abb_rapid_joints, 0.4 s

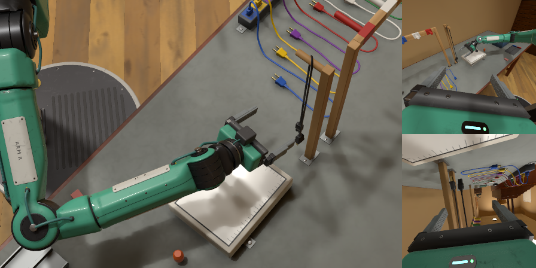R joints -2 64 2 104 -74 32 -46, 617 -448 151, 79 51 -32, -55 83 -3, 110. L joints 66 30 -35 113 -80 71 -27, 522 12 420, 5 -91 -41, -97 5 -23, 110. Torso joints 592. Camera 419 -1140 1525, 2 46 -89, 99 -15 -5
T_ROB_R: MoveAbsJ [-2.3,64.1,1.5,103.5,-74.2,31.5,-45.8], vmax, fine, tool0;
T_ROB_R: g_MoveTo 110.0;
T_ROB_L: MoveAbsJ [66.1,30.1,-35.4,112.9,-80.4,71.4,-27.5], vmax, fine, tool0;
T_ROB_L: g_MoveTo 110.0;
Set_torso [592.2];

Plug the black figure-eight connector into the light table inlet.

T_ROB_R: MoveAbsJ [-3.1,65.0,-2.6,101.6,-70.8,27.3,-48.4], vmax, fine, tool0;
T_ROB_L: MoveAbsJ [66.0,30.1,-35.4,112.9,-80.4,71.4,-27.5], vmax, fine, tool0;
